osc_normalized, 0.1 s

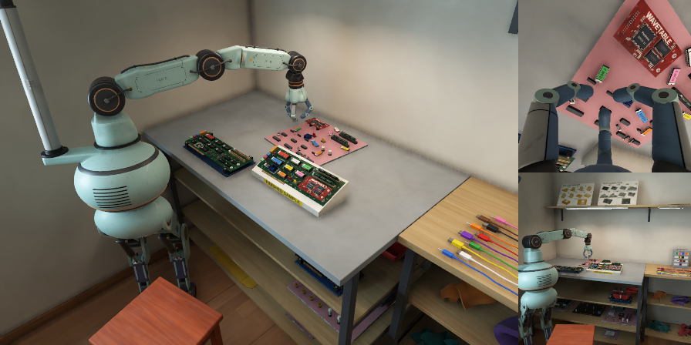R 182 -697 74, 0 -3 -100, -80 -60 2, 31, tips 0 -27 139, 19 11 132, -19 11 132. Base. Camera -1304 -469 805, 83 -2 -55, -7 -100 -6

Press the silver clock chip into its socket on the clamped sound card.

[0.013, -0.003, -0.038, -0.011, -0.007, 0.008, 0.60, 0.000, 0.013, -0.022, 0.000, 0.000, 0.000, 0.000, 0.000, 0.000, 0.000, 0.000, 0.000]
